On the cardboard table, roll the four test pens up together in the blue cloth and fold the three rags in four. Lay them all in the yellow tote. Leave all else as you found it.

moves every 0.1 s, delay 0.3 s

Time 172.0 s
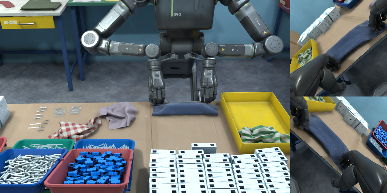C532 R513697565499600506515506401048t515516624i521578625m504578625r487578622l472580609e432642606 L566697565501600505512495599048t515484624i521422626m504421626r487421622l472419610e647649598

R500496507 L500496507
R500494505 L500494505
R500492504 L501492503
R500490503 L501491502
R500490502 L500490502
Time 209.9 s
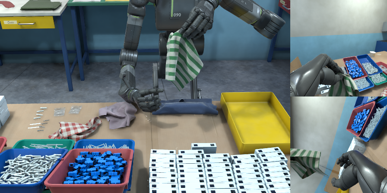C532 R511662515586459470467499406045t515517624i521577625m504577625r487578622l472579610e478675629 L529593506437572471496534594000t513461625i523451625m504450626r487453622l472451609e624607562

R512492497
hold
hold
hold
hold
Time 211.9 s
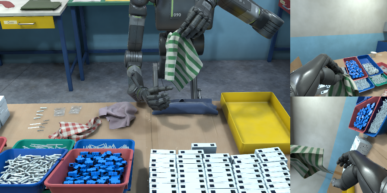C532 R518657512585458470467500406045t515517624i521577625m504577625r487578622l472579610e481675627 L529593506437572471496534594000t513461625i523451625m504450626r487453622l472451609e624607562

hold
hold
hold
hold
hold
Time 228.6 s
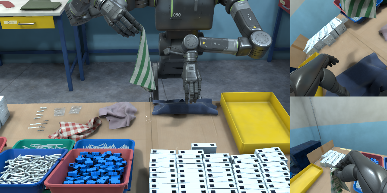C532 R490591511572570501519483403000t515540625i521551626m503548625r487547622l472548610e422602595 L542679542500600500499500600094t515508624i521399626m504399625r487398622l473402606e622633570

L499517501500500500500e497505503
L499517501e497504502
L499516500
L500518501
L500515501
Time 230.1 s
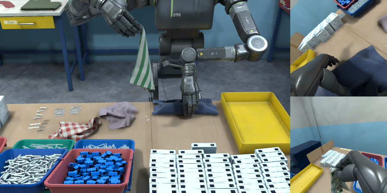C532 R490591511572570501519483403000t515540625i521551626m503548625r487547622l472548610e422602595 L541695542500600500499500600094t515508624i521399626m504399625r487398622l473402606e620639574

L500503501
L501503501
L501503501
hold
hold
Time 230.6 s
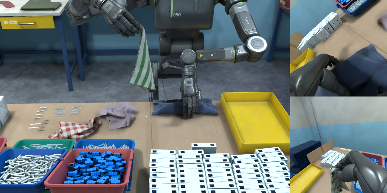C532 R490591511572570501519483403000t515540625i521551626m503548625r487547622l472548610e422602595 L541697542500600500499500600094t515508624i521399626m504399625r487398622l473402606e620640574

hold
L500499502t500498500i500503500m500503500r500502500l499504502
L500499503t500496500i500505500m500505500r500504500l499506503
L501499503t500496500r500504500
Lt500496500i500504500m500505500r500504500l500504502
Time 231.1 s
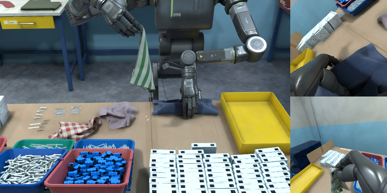C532 R490591511572570501519483403000t515540625i521551626m503548625r487547622l472548610e422602595 L541697542500600500499500600093t515507625i521400626m504399625r487398622l473403606e620640575

Lt500496500i500504500m500505500r500504500l500504501
Lt500496500i500504500m500505500r500504500l500505501
Lt500496500i500504500m500505500r500504500l500503500
Lt500496500i500504500m500505500r500504500l500500499
Lt500496500i500504500m500505500r500504500l499498499
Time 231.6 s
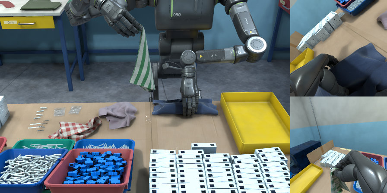C532 R490591511572570501519483403000t515540625i521551626m503548625r487547622l472548610e422602595 L541697543500600500499500600079t515501625i521407626m504407625r487404622l473413610e620640575

Lt500496500i500504500m500505500r500504500l499497498
Lt500496500i500504500m500505500r500505500l499497498
Li500504500r500505500l499494498
Lt499499500i500504500m500505500r500505500l499492498
Lt499499500i500504500m500505500r500505500
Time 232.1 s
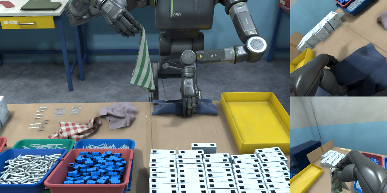C532 R490591511572570501519483403000t515540625i521551626m503548625r487547622l472548610e422602595 L541697543500600500499500600070t516497624i521412626m504412625r488412622l473417611e620640575

Li500504500m500505500r500505500
Lt500498500i500505500m501505500r500505500
Lm501505500r500505500
Li500504500m500505500r500505500
Li500505500m500506500r500505500
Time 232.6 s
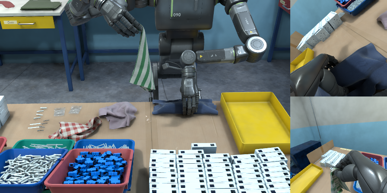C532 R490591511572570501519483403000t515540625i521551626m503548625r487547622l472548610e422602595 L541697543500600500499500600070t515500624i521416626m503415626r487416622l472410609e620640575

Lt499497501
Lm500506500r500505499
Lt499497501i500505500m500501499r500506499
Lt499497501i500505500
Lt499498500r500505500
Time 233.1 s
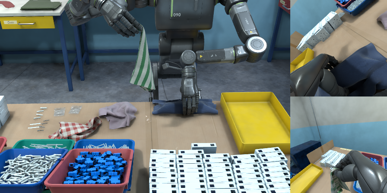C532 R490591511572570501519483403000t515540625i521551626m503548625r487547622l472548610e422602595 L541697543500600500499500600070t516503624i521419626m504419626r487419622l472410609e620640575

Li500505500
Lt499498500i500506499r500505500
Li501506500r501506500
hold
Lt500492501i500502499m500501500r500502499
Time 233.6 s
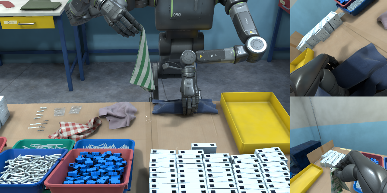C532 R490591511572570501519483403000t515540625i521551626m503548625r487547622l472548610e422602595 L541697543500600500499500600071t516506624i520421626m504419625r487422622l472410609e620640575

Lt500486502i500505499m500503500r500503499
Lt500481502i500508499m500504500
Lr500502499
hold
Lm500503499
Lr500502500
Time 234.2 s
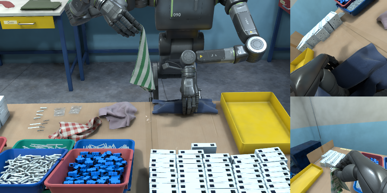C532 R490591511572570501519483403000t515540625i521551626m503548625r487547622l472548610e422602595 L541697543500600500499500600069t516505624i521421626m504421625r487422622l472410609e620640575

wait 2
L501495501
L501492500
L500489500
L501490500
L501489500
L501488499500499500500e499493495
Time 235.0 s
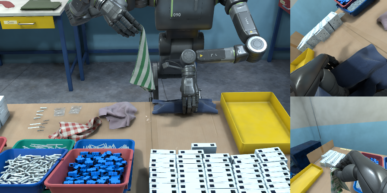C532 R490591511572570501519483403000t515540625i521551626m503548625r487547622l472548610e422602595 L541696543500600500499500600068t516503624i521421626m504420625r487421622l472410609e620640574

L501488499t500488500i499508499m500503500r500502500
L502488498t500491499i499506499m500504500
L502488498t500492499i500507499m500506500
L503486497t500491499i500508499m500508500r500502500
L503486497t500491498i500508499m500508499
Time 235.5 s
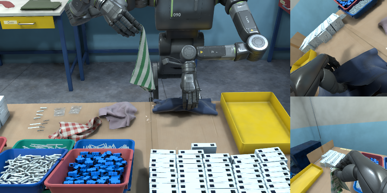C532 R490591511572570501518483403000t515540625i521551626m503548625r487547622l472548610e422602595 L541690542500600500498500600043t516486625i521431625m504425625r487424622l472410609e620637572

L503485497t499499500i500498501m500500501r500502500l500502500
L502490498t499497501i500500502m500503501r500505500l500505500
Lt499498501i500501501m500503501r500505500l500505500
Lt500496500i500504500m500505500r500505500l500505500
Lt500494500i500506500m500505500r500505500l500506500
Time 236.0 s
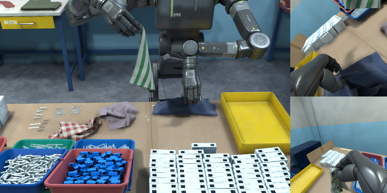C532 R490591511572570501519483403000t515540625i521551626m503548625r487547622l472548610e422602595 L542683540500600500498500600030t515478624i521436625m504432625r487427622l472413609e621634571

Lm500505500r500505500l500506500
Lt500495500i500505500m500505500r500505500l500505500
Lt500495500i500506500m500506500r500505500l500506500
Lt500495500i500506500m500505500r500505500l500506500
Lt500495500m500506500r500505500l500505500
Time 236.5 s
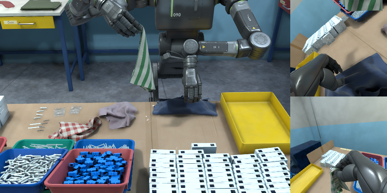C532 R490591511572570501519483403000t515540625i521551626m503548625r487547622l472548610e422602595 L542684540500600500498500600014t515471625i521444626m504440625r487436622l472421609e621634571

Lt500495500m500506500r500505500l500505500
R496504497498501502500 Lt500495500r500505500l500505500
R488512489495504505500 Lt500494500r500505500l501505500
R481520483492506508500 Lt500494500r500505500l501505500
R478522481491506509500 Lt500498499i500501499r500504500l500506500
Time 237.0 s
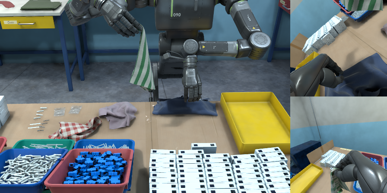C532 R490591510571570500518482403000t515540625i521551626m503548625r487547622l472548610e422602595 L542684540500600500498500600000t515464625i521450626m504449626r487443622l472430609e621634571

R478523482491506509500 Lt500495498i500503499m500501499l500511500
R479523482492507509500 Lt501491497i500505498m500502499l500512500
R482524487492507509500 Lt500495498i500503499m500501499
R487524494493506508500
R492526503494505508500
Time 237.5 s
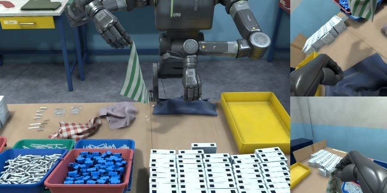C532 R479602501560578485512472405000t515540625i521551626m503548625r487547622l472548610e420605598 L542684540500600500498500600000t515460624i521449626m504450625r487449622l472440609e621634571

R497526511495505507500 Lt501497499
R500528516496505506500
R501529518496505506500
R502529519496504506500
R502529519496504506500
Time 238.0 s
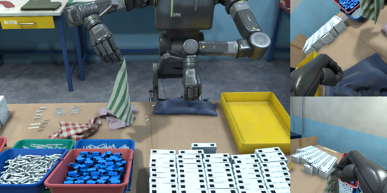C532 R473616500547583471507463407000t515540625i521551626m503548625r487547622l472548610e416607607 L542684540500600500498500600000t515459624i521449626m504451625r487449622l472447609e621634571

R502529519496504506500
R502529518497504506500
R502529518497504506500
R501528518496505506500
R501529519496505506500
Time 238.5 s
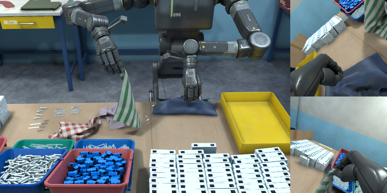C532 R473632509535585462504457410000t515540625i521551626m503548625r487547622l472548610e413608617 L542684540500600500498500600000t515459624i521449626m504451625r487449622l472447609e621634571

R501529519496505507500
R502528519496504506500
R502528520496504506500e499504509
R501526521496503505500
R501524523496503504500
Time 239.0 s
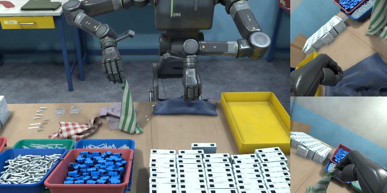C532 R473649519521586453502452412000t515541625i521551626m503548625r487547622l472548610e412611623 L542684540500600500498500600000t515459624i521449626m504451625r487449622l472447609e621634571

R501524525497502503500 L501499501
R500524525497502503500
R500524525497502504500
R501524525497502504500
R501524525497502503500
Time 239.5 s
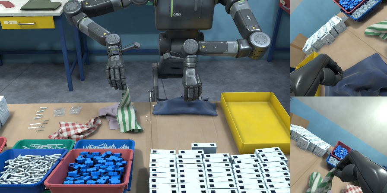C532 R473662531513584447501446416000t515541625i521551626m503548625r487547622l472548610e411612629 L542683540500600500498500600000t515459624i521449626m504451625r487449622l472447609e621634571

R501524525497502503500
R501524525497502503500
R501524525497502503500
R501524524497502503500
R501523524497502504500
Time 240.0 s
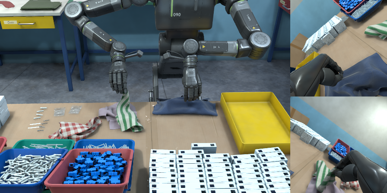C532 R473674542507582443501442418000t515541625i521551626m503548625r487547622l472548610e412616633 L542683540500600500498500600000t515459624i521449626m504451625r487449622l472447609e621634571

R500521522497502503500
R500520520e503509505
R500519517499500501500e503508503
R501517516499500500500
R500517516499500500500
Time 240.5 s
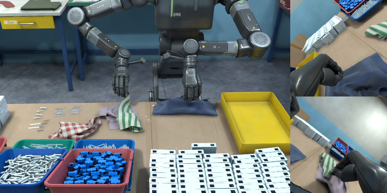C532 R473686554501578438501438422000t515541625i521551626m503547625r487547622l472548610e414623637 L542683540500600500498500600000t515459624i521449626m504451625r487449622l472447609e621634571

R500516516499500500500
R500517516
R501517516499500500500
R501513512
R500507506
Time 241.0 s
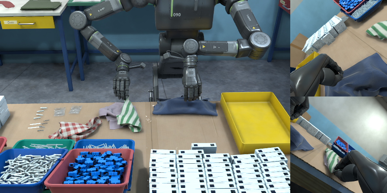C532 R472695562501577437501437423000t515541625i521551626m503547625r487547622l472548610e415627640 L542683540500600500498500600000t515459624i521449626m504451625r487449622l472447609e621634571

hold
hold
hold
hold
hold
R501499498
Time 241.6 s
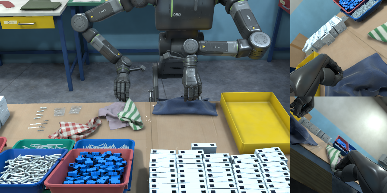C532 R472700566501577436501436423000t515540625i521551626m503548625r487547622l472548610e416629641 L542683540500600500498500600000t515459624i521449626m504451625r487449622l472447609e621634571

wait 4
Rt502517493i499489496m501497498r500501500l500502500
Rt501506497i499500499m500506500r500509500l499507501
Rt501489500i499514501m500517501r499519501l498519501
Rt500482500i499517500m500520501r500521501l500524500
Rt501480500i500521499m501515500r501513499l501517499
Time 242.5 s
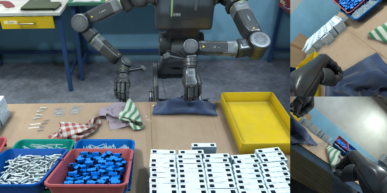C532 R472699566501577436501436423000t515540625i522550626m504548625r487547622l472549610e416629641 L542683540500600500498500600000t515459624i521449626m504451625r487449622l472447609e621634571

Rt500489500m501510500r501509499
Ri500506500l501503499
hold
Ri500499500
hold
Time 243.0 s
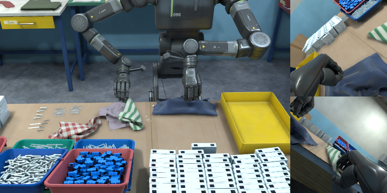C532 R472699566501577436501436423036t515521624i521573625m504570626r488570622l472573610e416629641 L542683540500600500498500600000t515459624i521449626m504451625r487449622l472447609e621634571

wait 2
R501498509501500500500t500496500i500504500m500504500r500504500l500504500 L503495500t500498499i500501499m500499500r500499500l500499500
R502497517502500500500t500498500i500503500m500502500r500503500l500502500 L505491500t500499499i500500499m500498500
R505494519503500501500t500493500i500507500m500507500r500507500l500507500 L507489500t500505501i500493500m500491501r500492500l500493500
R509489515504500501500t500489500i500511500m500511500r500511500l500510500 L509490500500501500500t500513501i501483501m500486500r501489500l500489500
R516481507507499501500t500484500i500515500m500516500r500515500l501512499 L513493500500502500500t500518501i499482500m500482500r501485500l500485500
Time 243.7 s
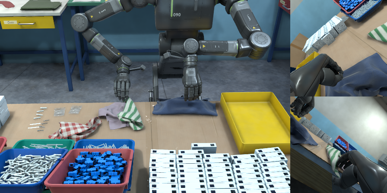C532 R473699569501578437501437422041t515519624i521575626m504575626r488575622l472577609e416628642 L543682540500600500498500600000t515459624i521449625m504450625r487448622l472446609e622634571

R522475499509498501500t500483500i500517500m500517500r500517500l501512497 L516496501500502500500t500520500i499481500m500481500r500485500l499483501
R526471494510497501500t500487500i500512500r500512500l500509497 L518497501500502500500t500519500i499482500m500480501r500484500l500483500
R528470493510496500500 L519498501500503500500t500519500i500482500m500481501r500481500l501482500
R528473492511497500500 L518499501500503500500t500518500i500482500m500482500r500478500l501483498
R527477489511497501500 L518499502500502500500t500516500i500485500m500485500r500481500l501487497e519494506
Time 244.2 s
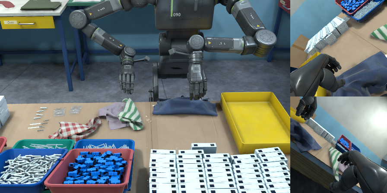C532 R481690572501585447504447415082t515499625i521595626m504595626r488596622l473594607e414624641 L550679540500600500501500600044t515482625i521424626m504424625r488427622l471424610e629632572

R527486481512498501500 L518501502500502500500l500490496e518494506
R526493473514498502500e516529471 L517502502
R527499470515499502500e522532463 L517504502500502500500
R527500468515499502500 L517504502
R528501469515499501500 L518504503500502500500
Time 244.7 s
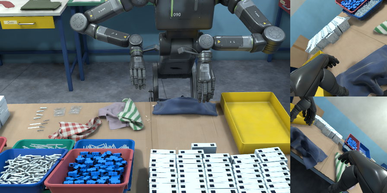C532 R494681565502594466508466406086t515496625i521597626m504597626r488597622l472596606e418632632 L558679541500600500505500600087t515504625i521402626m504403626r488403622l472404606e638630575

R527500469514499501500 L517504503
R527500469514499502500 L516504503500502501500
R525500470514499502500 L515504503
R516500481509499501500 L510502502500501500500
R506499494 L504500501
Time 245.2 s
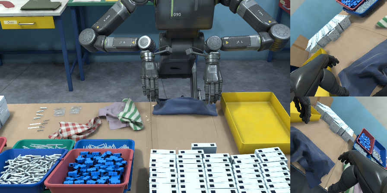C532 R508682549500600492510492401086t515496625i521597626m504597626r488597622l472596606e433645610 L567681542500600500508500600087t515504625i521402626m504403626r488403622l472403606e647629581

hold
R499499502
hold
hold
hold
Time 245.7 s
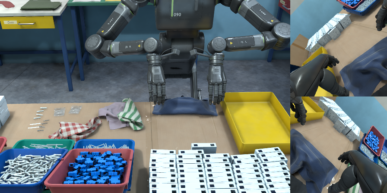C532 R512682545499600500511500401086t515496625i521597626m504597626r488597622l472596606e438647603 L569682543500600500509500600087t515504625i521402626m504403626r488403622l472403606e649628582

hold
R500499501 L500499500
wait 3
R502506499i500501500m500501500r500501500 L499506500t500506499i500494499m500493499r500493500l500494497
R504512498 L498512499
R505515497 L498516499
R504514497 L499515499
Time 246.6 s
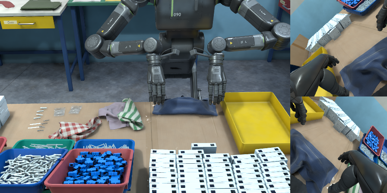C532 R512684544499600500511500401087t515496625i521598626m504597626r488598622l472596606e439647603 L569684542500600500509500600094t515508624i521399625m504399625r488399622l472400605e649629582

R504514498500499499500 L498514499
R504513499 L498513499
R502511499e501502500 L499511500e498502499
R501510499e500501500 L500509500e499501499
R500509500 L500509500
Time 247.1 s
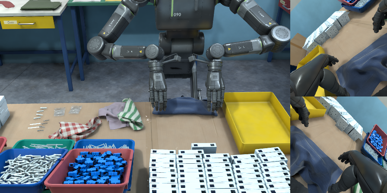C532 R514690543500600500512500401087t515496625i521598626m504597626r488598622l472596606e441650604 L568691542500600500509500600096t515510624i521396625m504396625r488396622l472397603e647633583

R500508501 L500509500
R500509501 L500509501
R500508501 L500508501
R500505501 L500505501
R500501500
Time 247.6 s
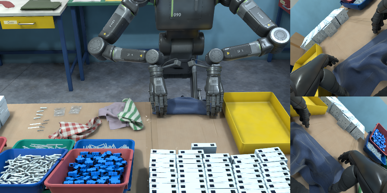C532 R514696543500600500512500401087t515496625i521598626m504597626r488598622l472596606e441651605 L568696541500600500509500600096t515510624i521396625m504396625r488396622l472397603e647634584

hold
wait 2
R500500501 L501500500
R500501501 L501501500
R500502501 L500503501
R500503500 L500503501
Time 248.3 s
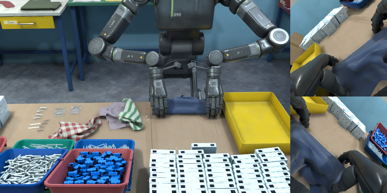C532 R514697543500600500512500401087t515496625i521598626m504597626r488598622l472596606e441651606 L568697542500600500509500600096t515510624i521396625m504396625r488396622l472397603e646635584

Rm500501500 L500503500
R500503501m500501500 L500503500
Ri500501500m499500500r500497500 Lt500496501i500503501m500502501r500504500l500504502
R500503501t500507501i500497500m500498500r500495500l500498501 L500503501t501490503i500506502m500503501r500507500l500506503
Rt500514502i499493501m500496500 Lt501483504i500509502m501505501
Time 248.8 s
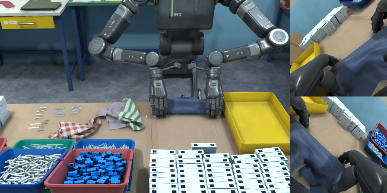C532 R514698543500600499512499401087t515496625i521598626m504597625r488598622l472596606e441651606 L568698542500600499509501600096t514511623i521396625m504396625r488396622l472397603e646635584

Rt501519501i499491501m500494500 Lt501479504i500509502m501506501l500502501
Rr500498500l500499501
Rt501515500i500495500m500496500r500498500l500498501 L501503500t501484502
R500503499t501513500i500495500m500496500r500496500l500497501 L501503500500500500500i500502500m500502500r500501500
Rt501512499i500494500m500495500r500495500l500496501 Lt501489501i500502500m500502500
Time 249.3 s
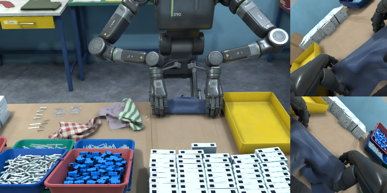C532 R514697543500600500512500401070t514506625i520590627m504592625r488593622l472594607e441651606 L568698542500600500509500600081t514500626i521407628m504401626r488403622l472403606e646635584

R500503500t501512499i500494500m500495500r500495500l500496501 L501503499t501491500i500502500m500502500r500502500l500501501
Rt501511498i500494499m500495499r500495500l500495501 Lt501491500i500502500m500502500
Rt501509499i500492499m500493500r500492500l500492501 L501502500m500502500
R500502501t501505499m500493500r500491500l500491500 Lt501491500i500502500m500502500r500502500l500501500
R500502501t500501500r500494500l500495500 L500502500m500502500
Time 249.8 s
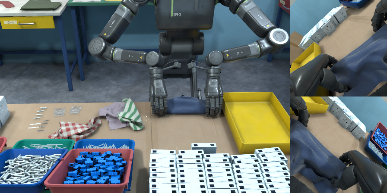C532 R515697543501600500512500401053t515518625i520584626m504585625r488586622l472588609e441651606 L568698542500600501509499600073t514494627i521409628m504403626r488404622l472404607e646635584

Rt500495500i501501500m500501500r500501500l500501500 Li500502500m500502500
R500502501t500490501i501504500m500505501r500505500l500506500 Lt501493499i500502499r500502500l499499500
Rt500488501i501505500r500506500l500506500 Li500502499m500502499
Rt500489500i500505500m500503500 Lt502493499i500502499m500503500r500503500l499499500
Rt500490500i500502500m500502500 Lt501491499i500504500m500505500r500505500l500503501
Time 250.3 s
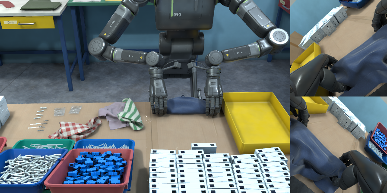C532 R515697543501600500512500401048t515519624i521580626m504581625r488581622l472583609e441651606 L568698542500600501509499600066t514490626i521412627m504406626r488407622l473408608e646635584

Rt500492500m500502500 Lt501490498i500506499m500506500r500506500l500505501
Rm500502500 L501503500t501489498i500507499m500507499r500507500l501507501
R500503501t500501500m500501500r500497500l500496500 Lt501488497i500510498m500509499r500509500l500509500
Rt501510500i500496500m500498500r500494500l500494500 L501502501t501493499i500508499m500509500r500510500l500509500
Rt501518499i500493500m500496500 L500502501t500498500r500509500l500508500
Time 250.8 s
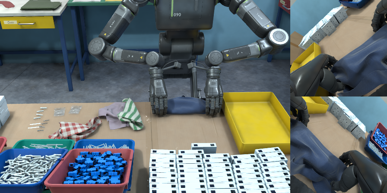C532 R515697543500600500512500401063t515507624i521585626m504583625r488585622l472587609e441651606 L568698542500600500509500600049t515480624i521418626m504414625r488414622l472413609e646635584

Rt501521498i500491499m500495499 Lt500502501i500504500m500505500r500508500l500507500
Rt501519497i500492499m500494499r500497500l500498500 L500503501t500503501r500506500l500505500
Rt501509499i500493500m500494500r500495500l500495500 Lt500503501m500503500r500504500l500504500
R500503501t500501500m500495500r500493500l500493500 Lm500502500r500503500l500503500
Rt500497501i500496500r500494500l501494500 Lt500503501
